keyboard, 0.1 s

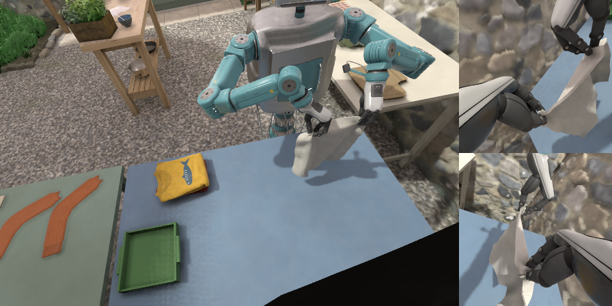R 227 621 537, 0 100 0, 89 1 -45, 1, tips 11 33 124, 21 48 125, 5 51 126. L 393 621 564, 0 100 0, 8 0 100, 0, tips 16 -35 125, 22 -52 126, 5 -47 123. Base. Camera 938, -10 80 60, 99 12 0

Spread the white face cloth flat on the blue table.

R> a3 s9 q2 x1 L> a4 f1 s8
